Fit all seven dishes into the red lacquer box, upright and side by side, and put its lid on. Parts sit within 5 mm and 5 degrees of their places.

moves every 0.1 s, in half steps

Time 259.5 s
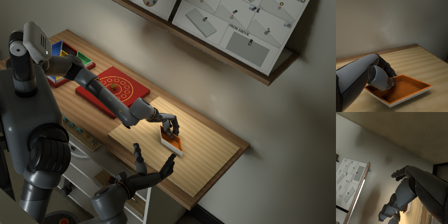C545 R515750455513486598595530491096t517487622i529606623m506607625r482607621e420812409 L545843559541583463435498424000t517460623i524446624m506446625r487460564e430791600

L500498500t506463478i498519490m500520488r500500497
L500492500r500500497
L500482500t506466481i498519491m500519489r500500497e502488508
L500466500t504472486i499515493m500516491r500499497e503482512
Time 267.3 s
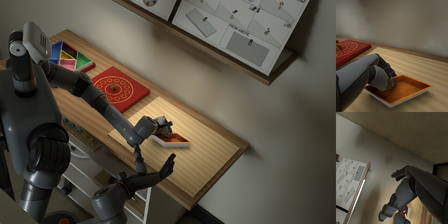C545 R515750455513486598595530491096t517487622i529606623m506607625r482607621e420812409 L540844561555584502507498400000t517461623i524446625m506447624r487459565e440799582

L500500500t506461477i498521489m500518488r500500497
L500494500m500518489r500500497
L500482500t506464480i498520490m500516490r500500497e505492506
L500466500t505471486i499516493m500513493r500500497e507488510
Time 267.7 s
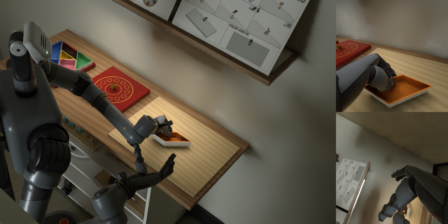C545 R515750455513487598595530491096t517487622i529606623m506607625r482607621e420812409 L540841561555583502507498400000t516460623i524447625m506447624r487459561e440798583

L500456500500502500500r500500497e503488512
L500450500500506500500e501486517
L503454501500516500500t506467483i498519491m500516491r500499498
L504462500500526500500t507464480i498521490m500517490
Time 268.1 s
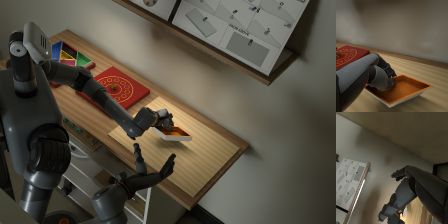C545 R515750455513486598595530491096t517487622i529606623m506607625r482607621e420812409 L541832560555583498498498400000t516460623i524446625m506446624r487459558e441795587

L507474501500534500500t507462478i498522489m500518489r500499499
L510486502498542501500r500499499
L510494502498548501500r500499499e470476548
L512496501499552498500e470472548
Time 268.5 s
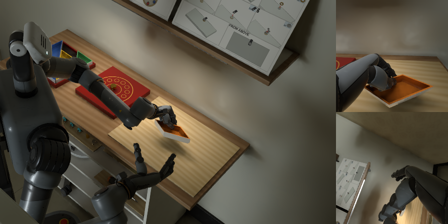C545 R515750455513486598595530491096t517487622i529606623m506607625r482607621e420812409 L543829560551584480466498406000t516460623i524447625m506446624r486458557e436791596

L513500500499550498500e472474540
L512506501498546501500e478478533
L509508500498538501500e484482523
L506510499499528498500e489488514
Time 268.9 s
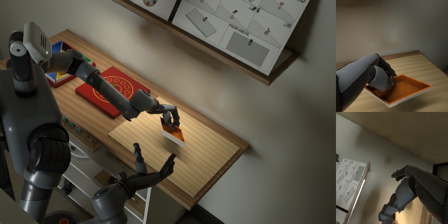C545 R515750455513486598595530491096t517487622i529606623m506607625r482607621e420812409 L545830559543583465439498421000t516460623i524447625m506446624r486457556e431786602

L504508500499518498500
L500508500
L500506500
hold
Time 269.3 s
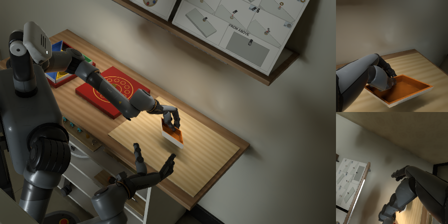C545 R515750455513486598595530491096t517487622i529606623m506607625r482607621e420812409 L545832559541583462435498424000t516460623i524447625m506446624r486457556e430786603

L500500500500502500500
hold
hold
L500504500
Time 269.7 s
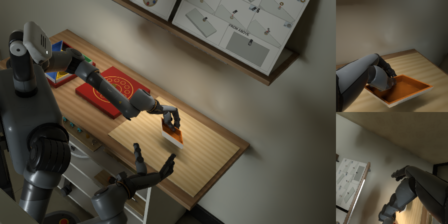C545 R515750455513487598595530491096t517487622i529606623m506607625r482607621e420812409 L545832559541583462434498425000t516460623i524447625m506446624r486457556e430786603

L500510500
L499522498500498496500
L499530498
L500536500500500496500
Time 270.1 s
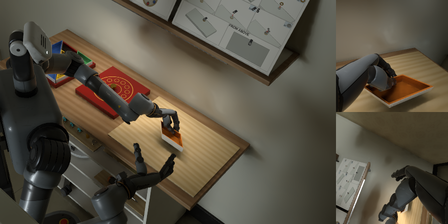C545 R515750455513487598595530491096t517487622i529606623m506607625r482607621e420812409 L545837559543582462435500424000t516460623i524447625m506446624r486457556e429788602

L500534500500500496500
L498530501500500496500
L499522498
L498516501
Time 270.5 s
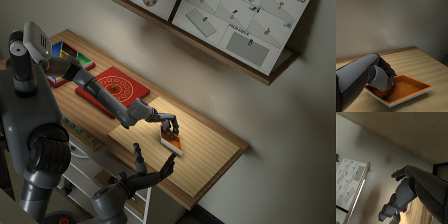C545 R515750455513487598595530491096t517487622i529606623m506607625r482607621e420812409 L545843559545581462434502425000t516460623i524447625m506446624r486457556e428792600

L500506500
L500502500
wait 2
L500498500t504479491i499512495m500509495
L500494500t500501500i500501500m500501500e504492505
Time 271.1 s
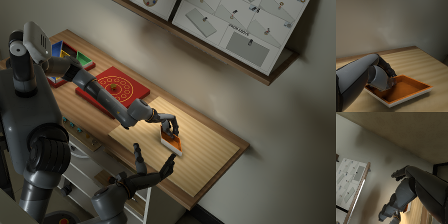C545 R515750455513486598595530491096t517487622i529606623m506607625r482607621e420812409 L545843559545581463434501425000t516460623i524446625m506446624r486457556e428793599

Li500499500m500499500
Lt500501500i500498500m500499500
Lt500500499i500498499m500498499
Lt500501500i500497500m500497500
